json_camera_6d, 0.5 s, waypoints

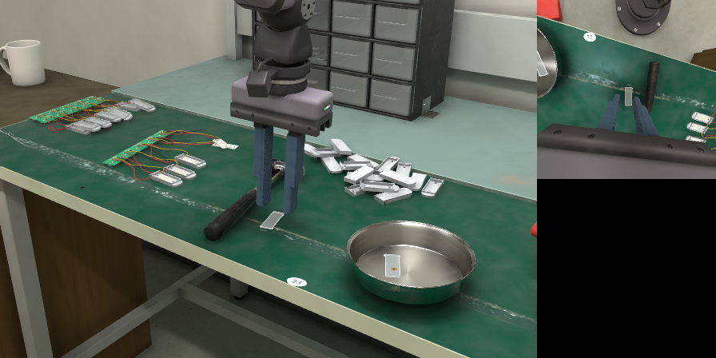R 12 29 906, -3 89 45, -87 -25 43, 31. Camera 443, 0 -91 -42
{"arm": {"position": [0.012, 0.029, 0.906], "rotation": [-0.492, 0.374, -0.786, -0.870, -0.247, 0.427], "gripper": 0.031}}

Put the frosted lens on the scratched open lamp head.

{"arm": {"position": [0.008, 0.039, 0.915], "rotation": [-0.374, 0.386, -0.843, -0.927, -0.154, 0.341], "gripper": 0.031}}
